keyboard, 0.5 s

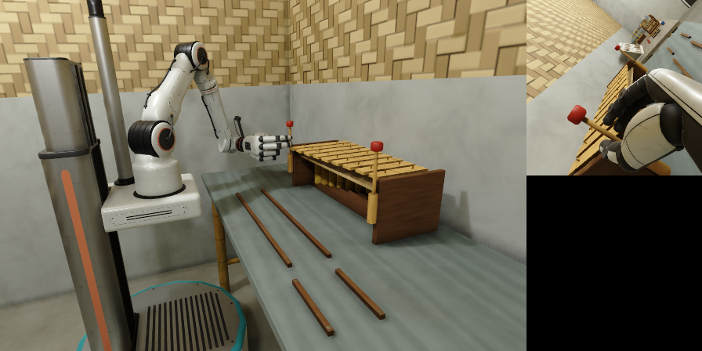R 90 225 1247, 100 -1 6, 6 -2 -100, 23, tips 21 44 176, 34 89 178, 9 89 177, -14 57 94, -31 56 84. Base. Camera 434, -1 29 96, 100 4 0

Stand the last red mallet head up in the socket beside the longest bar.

> a60 s7 z7 thumb 0 -5 0 index 0 5 0 middle 0 5 0
